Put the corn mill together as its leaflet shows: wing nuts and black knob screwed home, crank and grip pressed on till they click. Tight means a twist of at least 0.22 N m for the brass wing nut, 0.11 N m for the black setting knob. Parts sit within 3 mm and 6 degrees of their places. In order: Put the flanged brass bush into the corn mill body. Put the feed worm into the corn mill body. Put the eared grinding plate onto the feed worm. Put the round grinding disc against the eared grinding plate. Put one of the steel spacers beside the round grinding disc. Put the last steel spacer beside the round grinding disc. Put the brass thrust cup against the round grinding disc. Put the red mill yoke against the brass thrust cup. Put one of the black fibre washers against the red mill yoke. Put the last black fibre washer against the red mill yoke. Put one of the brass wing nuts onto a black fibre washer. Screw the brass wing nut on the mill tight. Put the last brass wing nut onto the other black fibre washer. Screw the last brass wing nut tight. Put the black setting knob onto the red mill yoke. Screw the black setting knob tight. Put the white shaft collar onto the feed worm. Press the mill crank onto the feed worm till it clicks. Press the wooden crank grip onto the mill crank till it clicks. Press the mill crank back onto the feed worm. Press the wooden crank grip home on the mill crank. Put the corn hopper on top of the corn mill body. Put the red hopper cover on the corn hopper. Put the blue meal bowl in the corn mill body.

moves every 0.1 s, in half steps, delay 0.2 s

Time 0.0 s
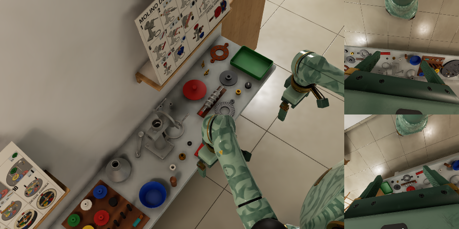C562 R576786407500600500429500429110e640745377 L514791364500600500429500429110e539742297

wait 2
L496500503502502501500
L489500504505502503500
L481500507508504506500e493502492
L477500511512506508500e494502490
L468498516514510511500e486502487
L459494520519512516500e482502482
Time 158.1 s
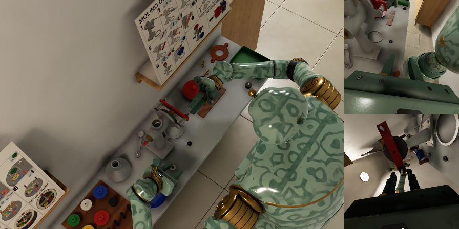C562 R495842436438500421514598489030e602842480 L480848381550562561578499437036e468816277

R507500495512498503500
R513502491524496509500
R517504488531496515500
R518504486534496516500
R518502486537496516500
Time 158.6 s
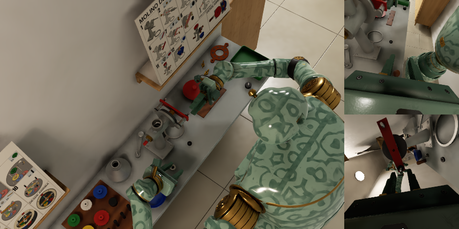C562 R497843435440506421510600500030e603840482 L480848381550562561578499437036e468816277

R518502486535496515500
R517504488535496515500
R517504488535494515500
R517504488534494516500
R517502488534496516500
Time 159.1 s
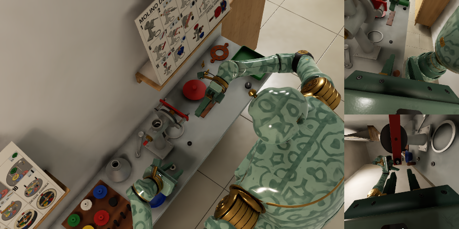C562 R501844432440523423494594533030e606834485 L480848381550562561578499437036e468816277

R517504488535496515500
R514502489533494514500
R512504488533492514500
R510504489533492514500
R507504490534492512500
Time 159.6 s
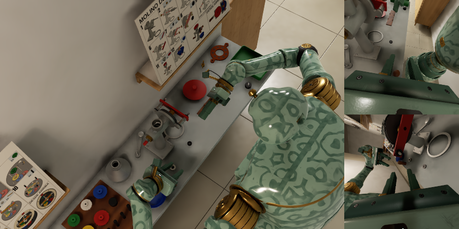C562 R505845429439536429480579557030e608830488 L480848381550562561578499437036e468816277

R505504489534490512500
R503504488534488512500
R501506489532488511500
R498506490533488509500
R496506489533486509500
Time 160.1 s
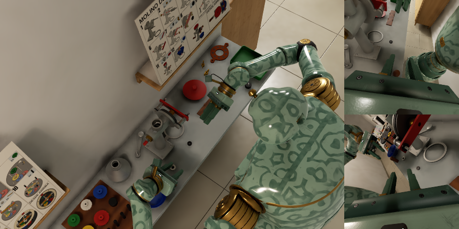C562 R507847426440551438463552577030e605825490 L480848381550562561578499437036e468816277

R494504488533484509500
R494506490533484509500
R491506491534484508500
R489506490532484507500
R487506489533482505500
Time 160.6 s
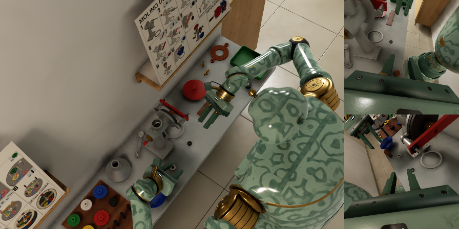C562 R505849423442563448449522583030e596822492 L480848381550562561578499437036e468816277

R486508491533482505500
R485508490533482505500
R485506490533482505500
R485506490533480505500
R486506491531480504500
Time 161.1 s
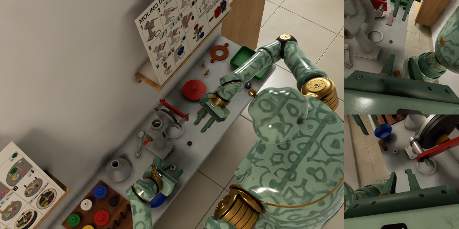C562 R502851421446574459434494575030e583818491 L480848381550562561578499437036e468816277

R486506491531480504500
R487504489532478502500e448464493
R486504489531478500500e446460492
R485506490529478499500
R486506491529476499500
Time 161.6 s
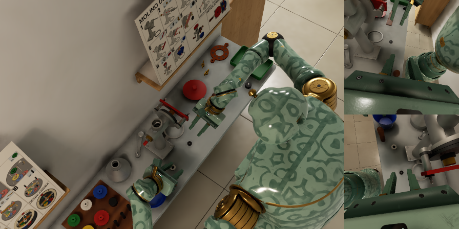C562 R498853419450581471423473558030e573812490 L480848381550562561578499437036e468816277

R488506492529474496500
R489506490527474495500
R489508490527476495500
R490508493527474495500
R494510495526474492500
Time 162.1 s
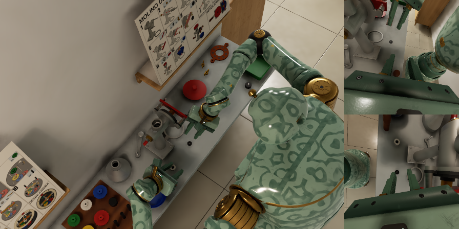C562 R494855416457589485411462527030e557801484 L480848381550562561578499437036e468816277

R497512496526474492500
R497514496524472492500
R498516499525472490500
R502518501523472489500
R504520502521472488500
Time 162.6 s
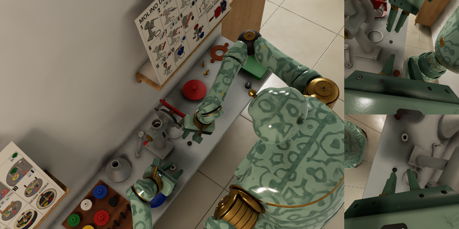C562 R492859415466594497406466495030e548793477 L480848381550562561578499437036e468816277

R504520502522472486500
R504520502522472486500
R504520502521472488500
R504520502521472488500
R503520504524472487500
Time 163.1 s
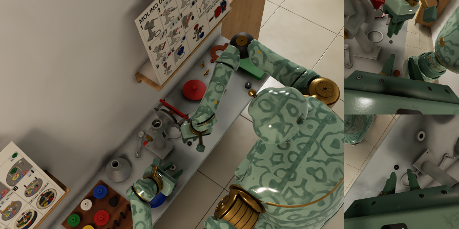C562 R493864416476597510409481464030e541788470 L480848381550562561578499437036e468816277

R503520504521474488500
R501522503519476489500
R499526506512484493500
R497530507
R497520505502498501500
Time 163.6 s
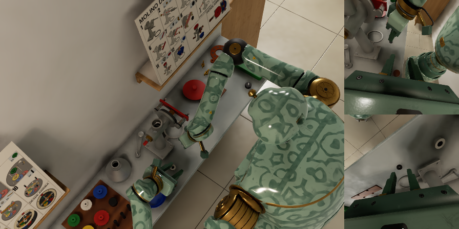C562 R493871418482596523420499441030e535786461 L480848381550562561578499437036e468816277

R499510502
R500502500500500500500
hold
hold
hold
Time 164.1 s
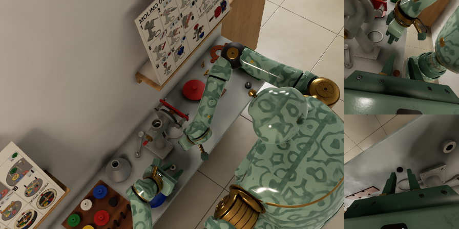C562 R492874419482595524421501439030e534788461 L480848381550562561578499437036e468816277

hold
hold
hold
hold
hold
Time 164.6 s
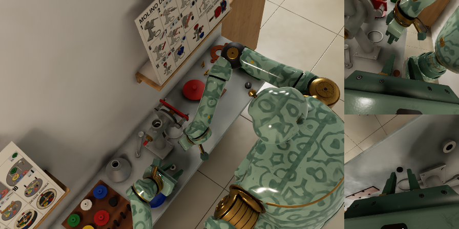C562 R492874419482595524420501439030e534788461 L480848381550562561578499437036e468816277

hold
hold
hold
hold
hold
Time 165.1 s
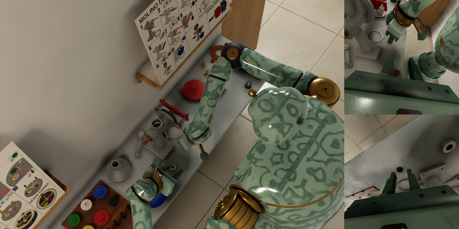C562 R492874419482595524420501439030e534788461 L480848381550562561578499437036e468816277

hold
R501512507
R500524513502502501500
R500524513
R499514506
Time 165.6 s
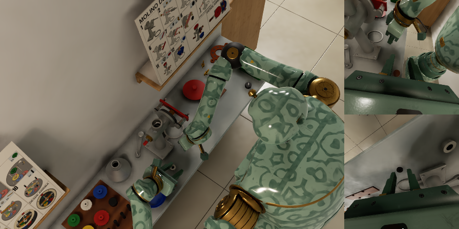C562 R492876420482595524420501440030e534789461 L480848381550562561578499437036e468816277

R499506502
R500502500
hold
R502500501500500500470
hold
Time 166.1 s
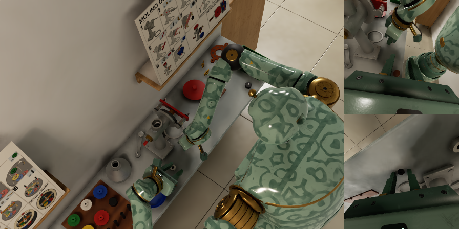C562 R492879421482595525420501440030e534791461 L480848381550562561578499437036e468816277

hold
hold
hold
hold
hold
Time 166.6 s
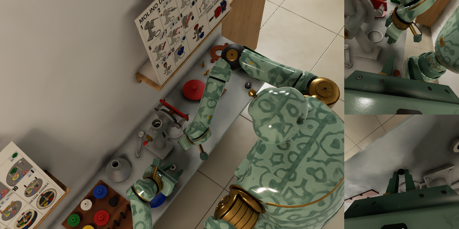C562 R492879421482595525420501440017e534791461 L480848381550562561578499437036e468816277

hold
R507484495
R514468494498500504500
R521468501491504509500
R529478514481508515500
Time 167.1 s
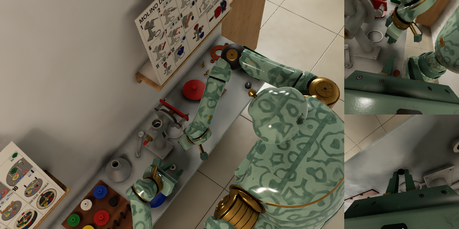C562 R493878421482595525420501440017e534790461 L480848381550562561578499437036e468816277

R531486524477512520500
R529488527474512521500
R523488526474512523500
R516486527472512522500
R507484528471512519500
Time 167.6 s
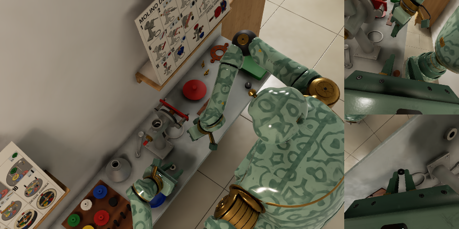C562 R500872425468594509417477449017e551790480 L480848381550562561578499437036e468816277

R497482530472510517500
R488480530470510517500
R479476530470510517500
R475474533470510517500
R474474532468508516500
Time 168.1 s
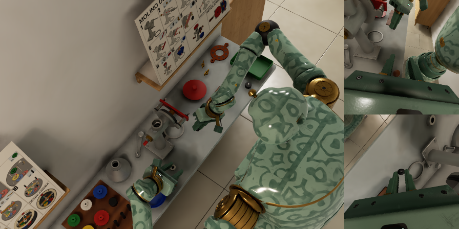C562 R500867432453587487419451469017e572797492 L480848381550562561578499437036e468816277

R474472532465508517500
R473472534467508517500
R474472532468508516500
R474472532467508513500
R474472532467506513500
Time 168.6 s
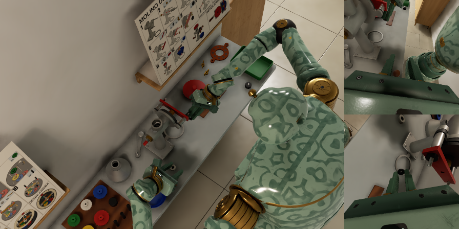C562 R493861440441574469424435490017e584801496 L480848381550562561578499437036e468816277

R475472533465506512500
R475470533466504510500
R475472533464502509500
R478470532464502509500
R478470532463502509500
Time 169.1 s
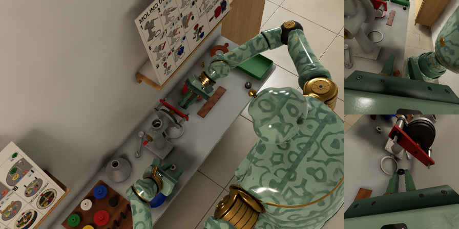C562 R485852449431553451432429519017e591808496 L480848381550562561578499437036e468816277

R477470533462502510500
R477470529464500509500
R474476512472500507500
R470484492481502507500
R474492481491502505500
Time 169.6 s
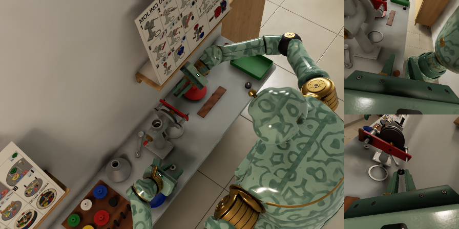C562 R479845458427531439437434541017e591819493 L480848381550562561578499437036e468816277

R481496480
R489498486500500500500
R496498494
R499498497
hold
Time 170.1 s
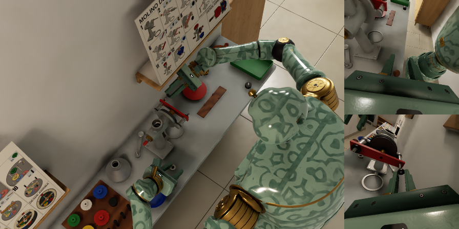C562 R473843454426524437439436547017e586823490 L480848381550562561578499437036e468816277

R501500498
hold
hold
hold
hold
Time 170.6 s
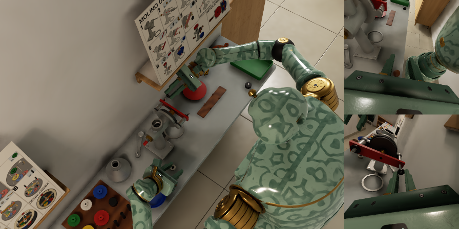C562 R472843454426524437439436547017e585823490 L480848381550562561578499437036e468816277

hold
hold
hold
hold
hold
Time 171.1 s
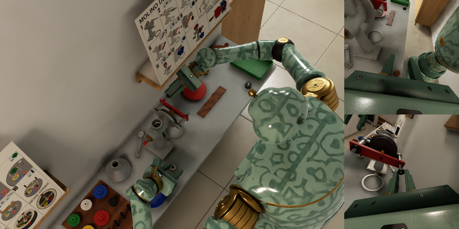C562 R472843454426524437439436547017e585823490 L480848381550562561578499437036e468816277

hold
hold
hold
hold
R499500497
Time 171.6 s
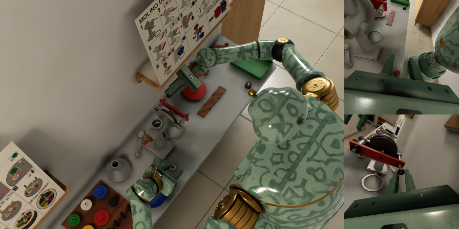C562 R472843454426524437439436547017e585823490 L480848381550562561578499437036e468816277

R498502495
R495502491
R494500490
R495500493
R495500493
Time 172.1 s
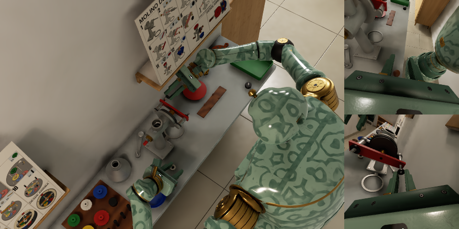C562 R472844453426524437439436547017e585823490 L480848381550562561578499437036e468816277

R496500494
R496500494
hold
hold
hold
